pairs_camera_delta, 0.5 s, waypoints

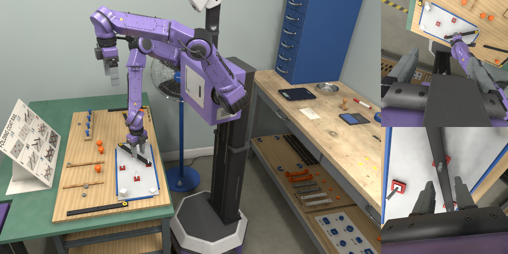R -260 130 1518, -2 84 54, 67 -39 63, 38. L -299 -190 1153, -1 84 54, -44 -50 75, 94. Base. Camera 1001, 2 -84 -54

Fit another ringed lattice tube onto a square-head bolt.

R: position x=-34 y=-93 z=+51 rotation rx=+0.4 ry=-5.9 rz=-4.1 | L: position x=+1 y=+0 z=+0 | base forward=+0 left=+0 turn_left=+0.0
